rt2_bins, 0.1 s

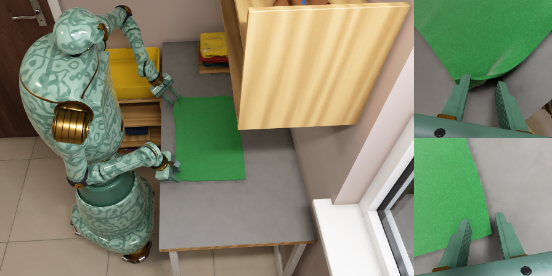R 374 -180 838, 47 10 -88, -12 -98 -18, 33. L 354 264 835, 53 -10 -84, -74 -53 -41, 33. Base. Camera 455 -1067 2193, 3 62 -78, 100 -5 0

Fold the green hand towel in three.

0 130 130 134 127 129 130 180 127 129 133 126 131 135 178 128 128 128
